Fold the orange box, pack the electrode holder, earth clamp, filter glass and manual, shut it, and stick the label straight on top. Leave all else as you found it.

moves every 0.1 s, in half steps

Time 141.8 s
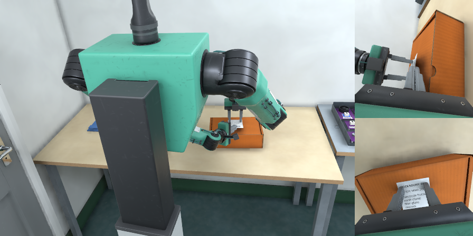C530 R553713594500600500599500487047e572653502 L552710574562519576497597478000e433659541

hold
hold
L499494497500500500512
L499492497
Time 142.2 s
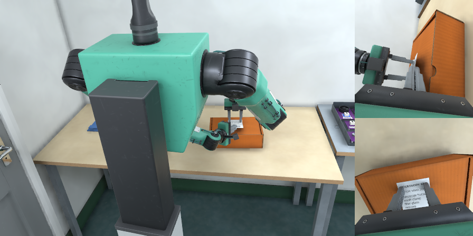C530 R553714594500600500599500487047e572653502 L552709574562519576497597478010e433659541

hold
L497496497
L495494484
L493494470
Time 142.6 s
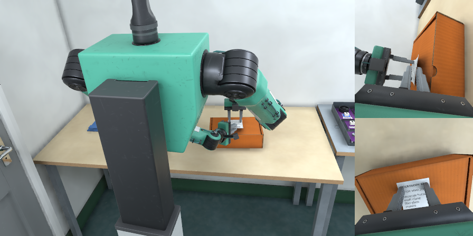C530 R553714594500600500599500487047e572653502 L552709574562519576497597478012e433660541

R496496499 L488492462
R497486495 L480490466
R494476479 L455488478
R492476461 L427486490e433496522
